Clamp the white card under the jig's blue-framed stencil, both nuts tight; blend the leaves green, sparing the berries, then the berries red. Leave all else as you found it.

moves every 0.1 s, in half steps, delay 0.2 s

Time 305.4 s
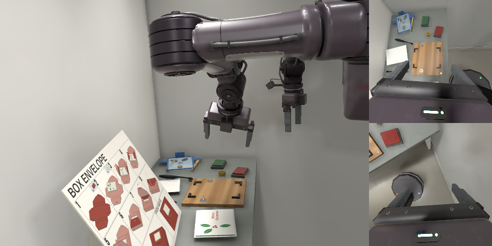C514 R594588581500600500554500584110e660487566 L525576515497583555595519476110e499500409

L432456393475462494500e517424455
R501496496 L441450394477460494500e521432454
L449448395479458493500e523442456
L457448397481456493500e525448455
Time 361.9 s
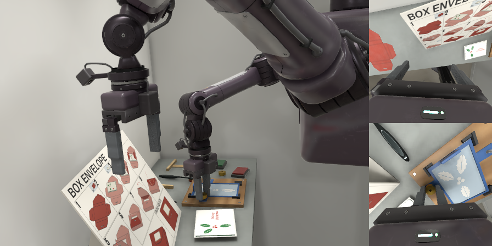C514 R506622519500600500567500574033e567530553 L477552411500600500543500590110e505477343

R504500501500474500500
R504500501500432500500
R502498502500402500500e494482501
R502498500500392500500
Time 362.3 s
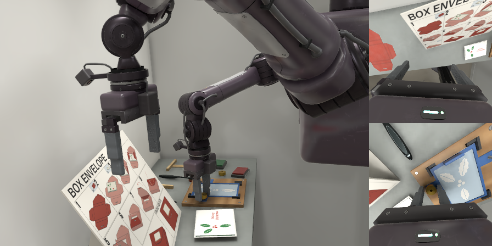C514 R506622519500600500555500584034e567530553 L476552411500600500543500590110e505477343

R502498498500392500500
R502498498500392500500e494482499
R502500500500392500500
R502498502500394500500
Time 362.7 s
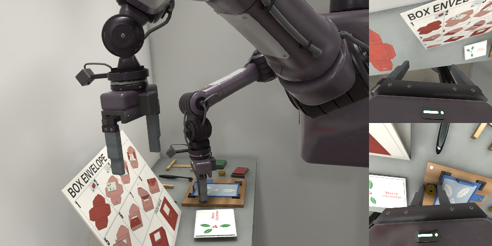C514 R506622518500600500467500594034e565526553 L476552411500600500543500590110e505477343

R502500502500392500500e491480497
R502498500500392500500
R502498500500392500500
R502498500500392500500e487478494
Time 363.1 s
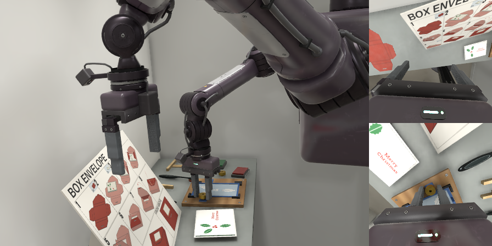C514 R506622519500600500413500549034e564523553 L476552411500600500543500590110e505477343

R502498500500392500500
R504498499500392500500
R504500499500392500500e489480494
R502500500500394500500
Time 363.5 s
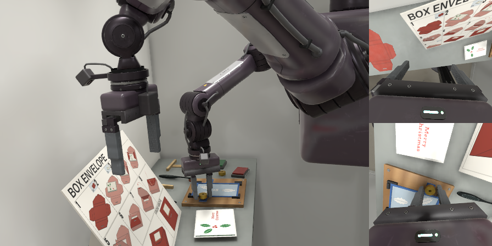C514 R506622519500600500405500470034e562518552 L476552411500600500543500590110e505477343

R502498500500394500500e484474488
R502498500500392500500
R502498502500392500500
R502498500500392500500
